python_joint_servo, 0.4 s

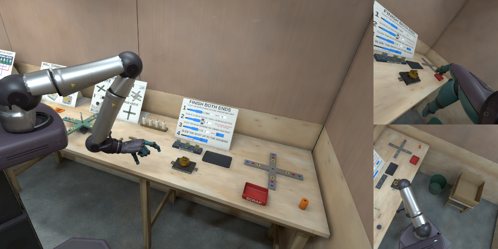R joints 15 79 3 127 15 -98 4, 441 -124 147, 50 -28 -82, 72 -40 58, 96, tips 15 -12 123, 23 106 124, 6 106 125, -10 40 67, -22 39 60. Torso joints 906. Base. Camera -14 -802 786, 62 60 -50, 72 -69 7
arm.servo_j([0.267, 1.387, 0.056, 2.211, 0.255, -1.715, 0.064])
arm.gripper.move(0.096)
arm.move_thumb(0.015, -0.012, 0.123)
arm.move_index(0.023, 0.106, 0.124)
arm.move_middle(0.006, 0.106, 0.125)
arm.move_ring(-0.010, 0.040, 0.067)
arm.move_little(-0.022, 0.039, 0.060)
torso.move(0.906)
base.move(0.000, 0.000, 0.000)

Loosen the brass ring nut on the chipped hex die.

arm.move_ring(-0.010, 0.040, 0.066)
arm.move_little(-0.021, 0.039, 0.060)
base.move(0.053, -0.110, 0.156)
